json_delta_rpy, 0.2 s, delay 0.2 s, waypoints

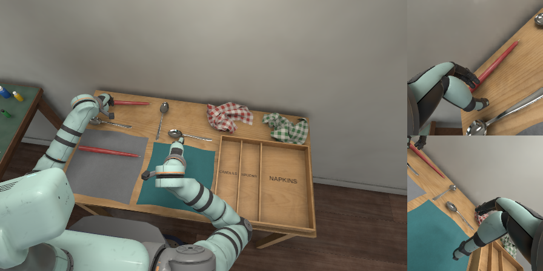R 399 -138 163, 18 0 -98, 98 0 18, 81, tips 13 -10 103, 18 89 104, 3 90 105. L 610 189 61, 6 1 -100, -99 -8 -6, 34, tips 13 -16 104, 18 -62 105, 3 -62 105. Base. Camera 56 -245 985, 47 3 -88, 13 -99 3

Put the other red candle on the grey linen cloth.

{"right": {"position": {"x": 0.2, "y": 0.3, "z": 0.6}, "rotation": {"roll": 0.2, "pitch": 0.3, "yaw": -0.2}, "thumb": {"thumb_x": 0.0, "thumb_y": 0.1, "thumb_z": 0.0}}, "left": {"position": {"x": 55.2, "y": 2.3, "z": -5.0}, "rotation": {"roll": 0.1, "pitch": 0.4, "yaw": -1.2}, "grip": 0.41, "thumb": {"thumb_x": 0.2, "thumb_y": -0.8, "thumb_z": 0.0}, "index": {"index_x": -0.1, "index_y": 0.2, "index_z": 0.0}, "middle": {"middle_x": 0.1, "middle_y": 0.4, "middle_z": 0.0}}, "base": {"forward": 0.1, "left": 0.0, "turn_left": 0.0}}
